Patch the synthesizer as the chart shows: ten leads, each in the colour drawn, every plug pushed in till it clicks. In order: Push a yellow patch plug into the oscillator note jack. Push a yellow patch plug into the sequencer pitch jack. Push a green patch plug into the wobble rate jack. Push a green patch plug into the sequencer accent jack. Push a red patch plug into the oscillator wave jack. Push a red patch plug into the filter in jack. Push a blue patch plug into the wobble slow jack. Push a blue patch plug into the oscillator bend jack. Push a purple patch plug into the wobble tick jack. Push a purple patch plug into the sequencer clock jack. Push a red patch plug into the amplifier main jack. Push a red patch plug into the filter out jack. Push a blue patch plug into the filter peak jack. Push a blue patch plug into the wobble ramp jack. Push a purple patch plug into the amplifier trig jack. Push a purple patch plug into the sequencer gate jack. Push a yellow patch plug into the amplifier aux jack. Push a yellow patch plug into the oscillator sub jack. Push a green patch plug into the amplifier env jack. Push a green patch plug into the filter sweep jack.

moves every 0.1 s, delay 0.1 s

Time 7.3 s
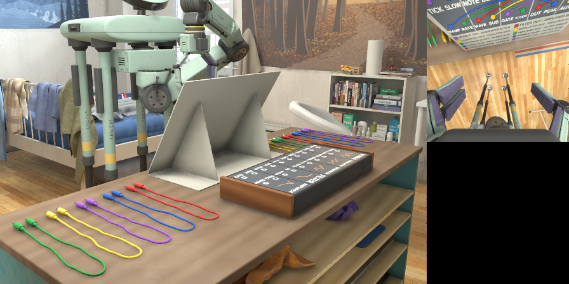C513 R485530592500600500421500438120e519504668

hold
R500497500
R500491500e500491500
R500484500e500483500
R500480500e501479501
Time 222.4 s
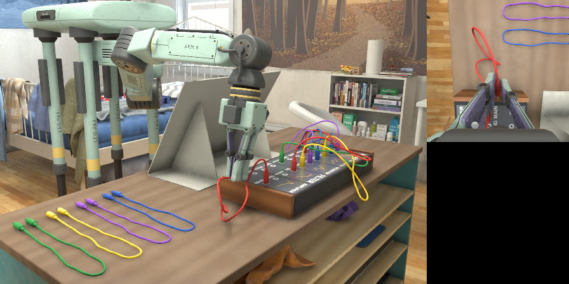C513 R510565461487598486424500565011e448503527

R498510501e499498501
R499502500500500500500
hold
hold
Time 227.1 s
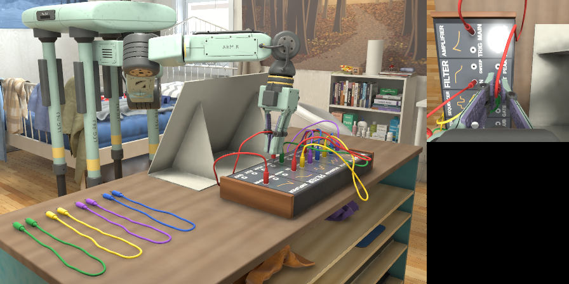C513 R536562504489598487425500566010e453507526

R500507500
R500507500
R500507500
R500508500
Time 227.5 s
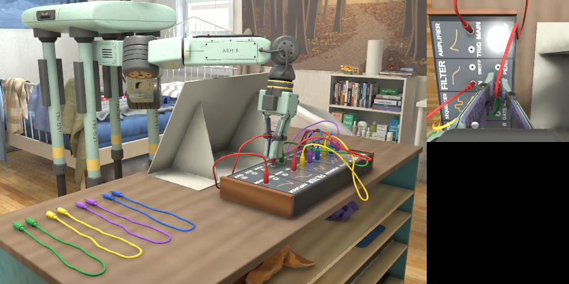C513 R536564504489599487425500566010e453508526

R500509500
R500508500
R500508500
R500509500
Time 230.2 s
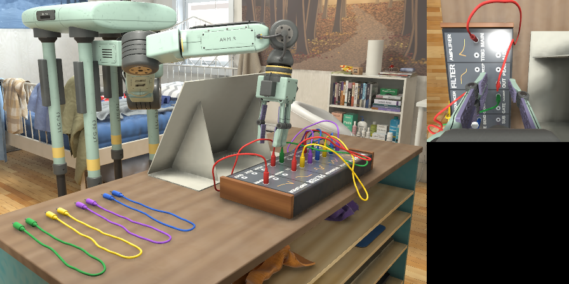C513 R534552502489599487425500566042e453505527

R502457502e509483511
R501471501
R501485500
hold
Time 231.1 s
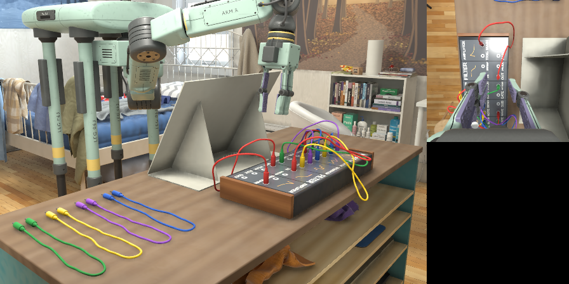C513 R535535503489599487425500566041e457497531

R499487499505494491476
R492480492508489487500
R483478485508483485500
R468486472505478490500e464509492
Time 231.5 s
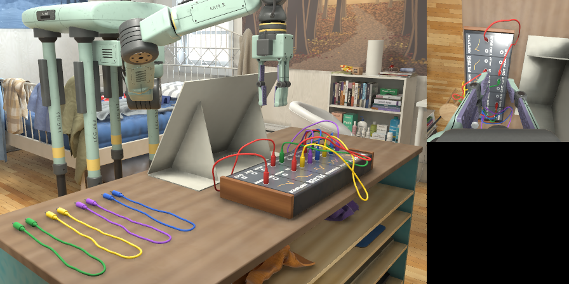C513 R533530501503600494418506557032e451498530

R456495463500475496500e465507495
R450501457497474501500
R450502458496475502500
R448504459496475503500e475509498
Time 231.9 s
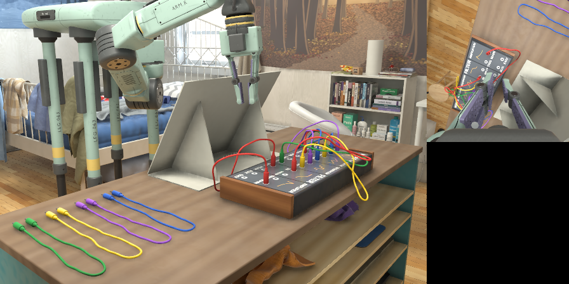C513 R515527486510599497404511526017e437502528

R445507463496474503500e472508500
R442512470496472503500e465510501
R441517479497472503500e462513501
R441523490499471504500e457516504
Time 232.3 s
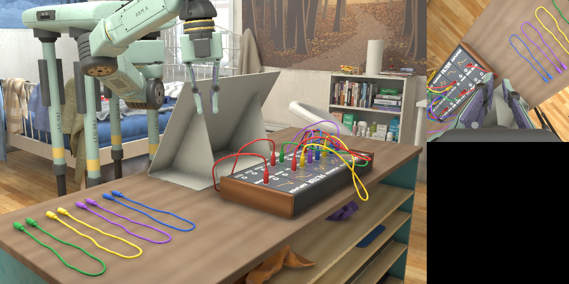C513 R493531472509600495401508488017e425506527

R440528499500471504500e453520507
R443532509501473504500e449513515
R445534515501475504500e449510520
R447535519502475505500e453507523
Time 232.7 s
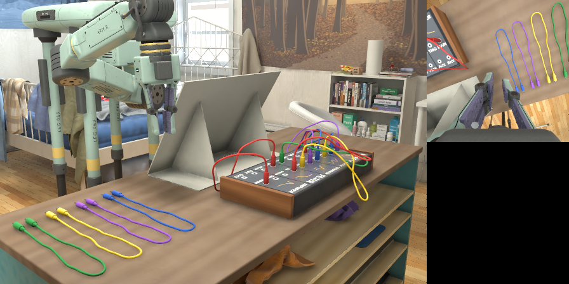C513 R469543473505600498413503451017e406513530

R450537519502477505500e457506525
R461541516502482503500e466509520
R472542512502487502500
R486536506501493501500
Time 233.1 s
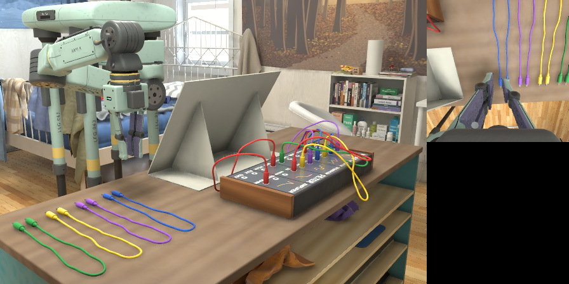C513 R450559480500600500431500428017e388516540

R495527502
R499514501
hold
R500500500
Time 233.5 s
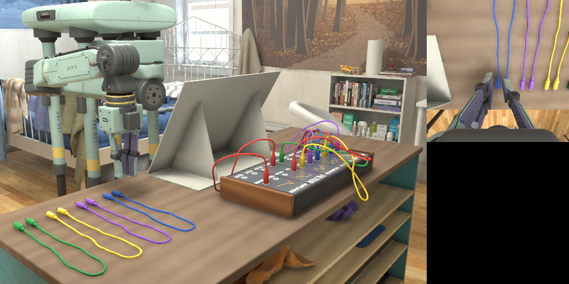C513 R448568481499600501434500425017e383522542

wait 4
R497507503
R494515505500499500500
R492521507e489507508
R492522506e489509508
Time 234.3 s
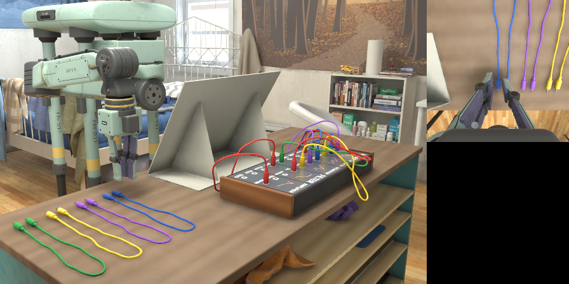C513 R447571482499600501434500425018e382524543

R494522505e491510506
R497521503
R499515501
R500508500500500500492
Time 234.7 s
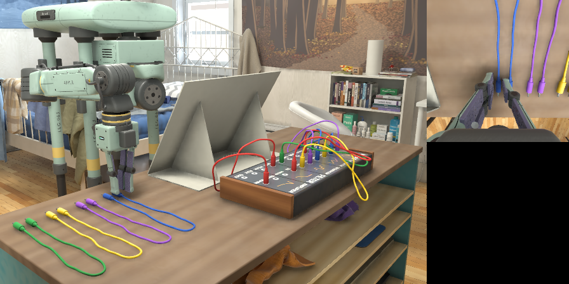C513 R444580484499600501434500425017e378528545

R500503500
R499501499
R499500499
hold
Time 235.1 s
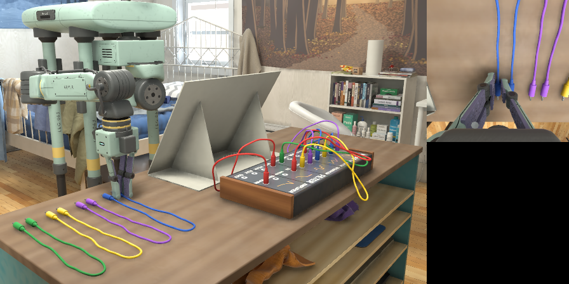C513 R444582484499600501434500425011e378529545

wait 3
R500498500
R500489500
R500476500499502500500
R501459500499511499500e502479503
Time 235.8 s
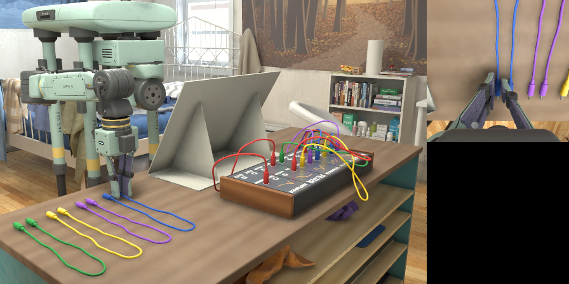C513 R444580484499600501434500425011e378529545

R502447499498521498500e505469504
R511444496497530498500e512465500
R523450491497535499500e521466494
R541465484496537500500e535471482
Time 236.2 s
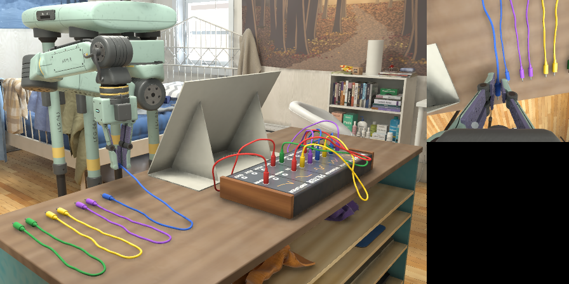C513 R446561484501600497417500444011e380518546

R555482479496537500500e546477475
R566492475495537500500e557481471
R567495474495537501500e563485472
R567495475495537501500e568488475
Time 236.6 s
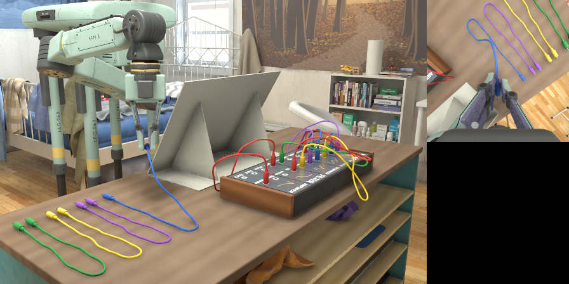C513 R466551476498600492400498493011e398507537

R565495475495536501500e570492480
R564496476494535500500e573496484
R559497478495532500500e572501489
R545497483496524500500
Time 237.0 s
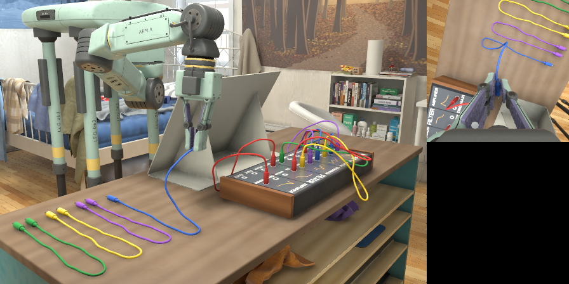C513 R493549466492599489410497543011e428504527

R531498488496517500500
R515500493497509500500
R505501497
hold
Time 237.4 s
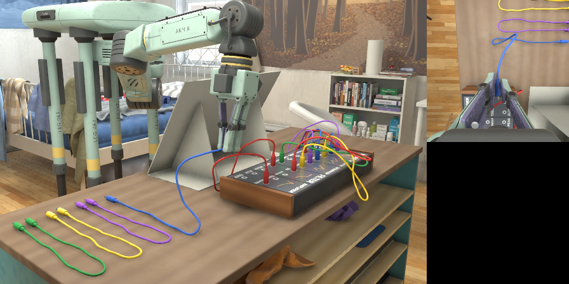C513 R507548461488599488424499566011e447505526

hold
hold
hold
hold
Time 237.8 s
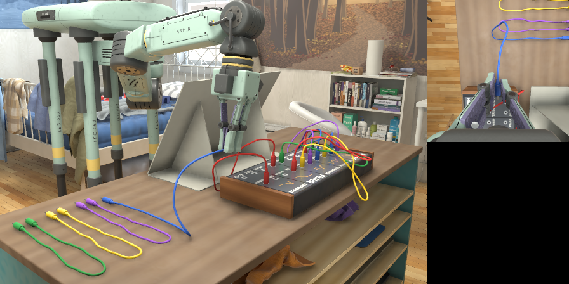C513 R507548460489598487425500566011e446505526

hold
hold
R503504500e504498500
R507513500500499501500e507498501
R512523500e510497502
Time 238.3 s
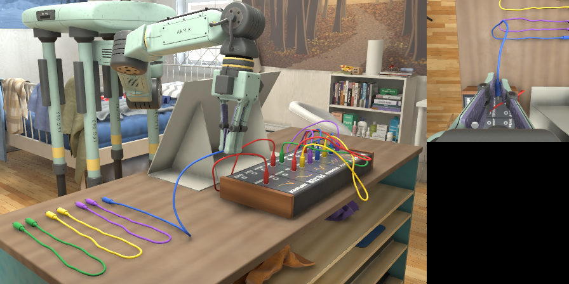C513 R507549460489599487424500565011e447505526

R514531500e511496503
R513534499500499500500e512496503
R510535498500500500500e512496504
R506531496e511495504
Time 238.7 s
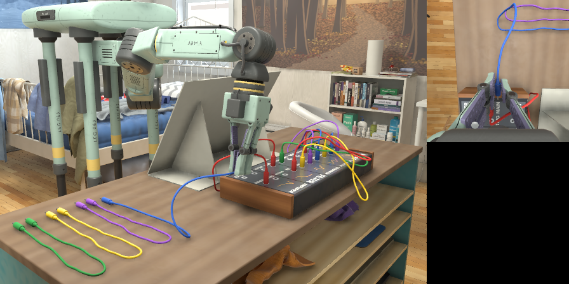C513 R513562460487598487423499564011e451504527

R502526496499502499500e508494504
R500518496e505496503
R499509498e502498502
R500503499
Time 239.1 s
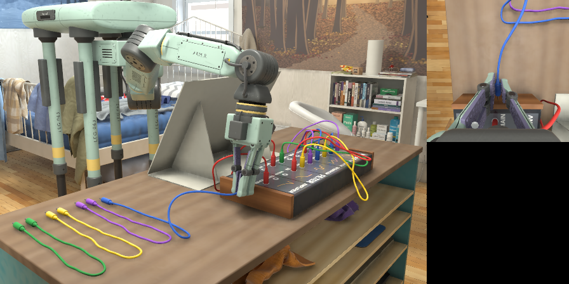C513 R514571459488598487425500566011e455502528

hold
hold
hold
R502500503
R503499505e497501499
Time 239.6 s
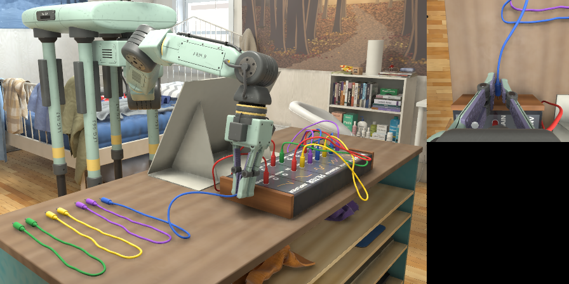C513 R514571458488598486425500566011e456502529

R504497505e497502498
R503495503e497503498
R504493504501500499500e498501499
R504491504e498502499
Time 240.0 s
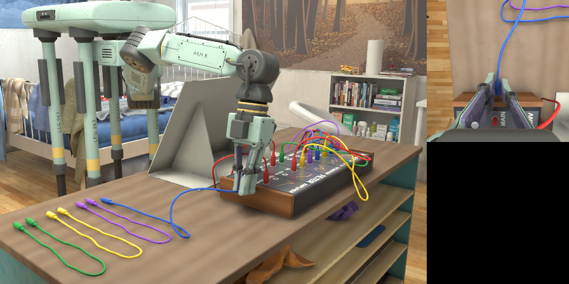C513 R514570460488598486425500566011e454503528

R505491505e499501499
R505492506e500500500
R506493507e500501500
R506494507e500502499
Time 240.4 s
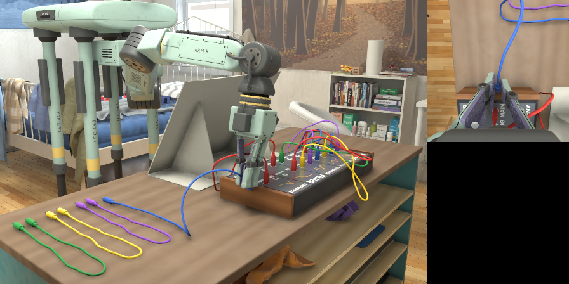C513 R516567462488598487425500566011e454503528

R506496507e499503498
R506497507500500500494e499503498
R504499505500500500494e499504498
R502500502501500500494e499504499
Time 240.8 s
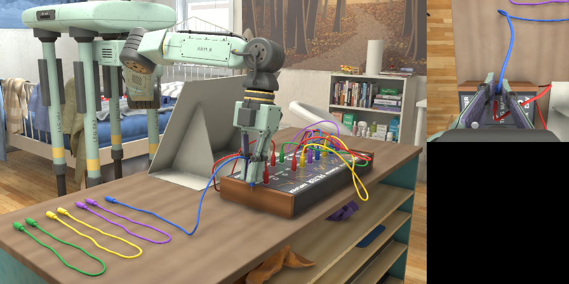C513 R519565464488598486425500566011e454504527

Re500503499
hold
R500499500
R500498500
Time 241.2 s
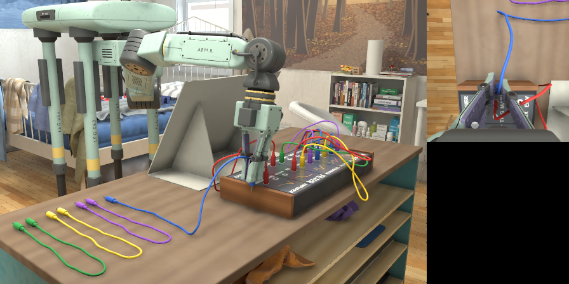C513 R519565464488598487425500566010e454505527

R500489500e499501500
R500478500e499502500
R499462500e503498502
R499452501500501500500
